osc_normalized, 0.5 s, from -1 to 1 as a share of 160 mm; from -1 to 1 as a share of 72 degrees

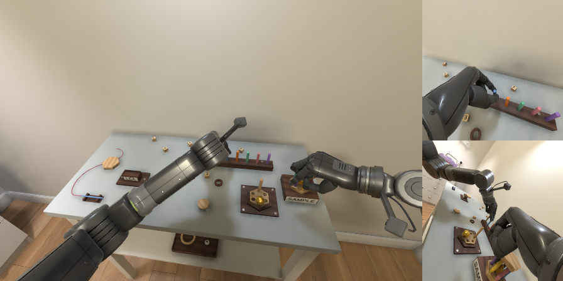R 494 -151 119, 25 52 -82, 35 74 58, 0, tips 21 44 80, 17 46 124, 6 44 74, -9 33 67, -22 38 60. L 644 33 75, 39 -44 -81, -80 -60 -6, 0, tips 15 -37 124, 16 -57 126, 6 -44 70, -10 -41 61, -21 -40 55. Base. Head 8 31. Camera 158 11 526, 76 12 -64, 14 -99 -2

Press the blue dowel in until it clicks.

[0.000, 0.000, 0.000, 0.000, 0.000, 0.000, 1.00, 0.000, 0.000, 0.000, 0.000, 0.000, 0.000, 0.000, 0.000, 0.000, 0.000, 0.000, 0.000, 0.000, 0.000, 0.000, -0.184, -0.250, 0.172, 0.001, 0.000, -0.129, 1.00, 0.000, 0.000, 0.000, 0.000, 0.000, 0.000, 0.000, -0.001, -0.020, 0.001, -0.003, -0.008, 0.000, 0.000, 0.000, 0.000, 0.000, 0.000, 0.000, 0.000]
